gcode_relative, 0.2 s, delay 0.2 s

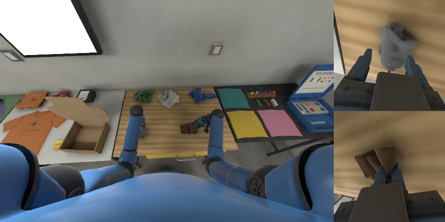R 494 -232 835, 6 41 -91, -14 -90 -42, 14. L 460 214 887, -1 18 -98, 3 -98 -18, 72. Base. Head 0 56. Camera 101 0 1642, 56 0 -83, 0 -100 0

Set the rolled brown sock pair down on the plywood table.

T1 G91 G1 X0.3 Y-1.5 Z3.3 A-2.0 B0.1 C0.0 S6.3
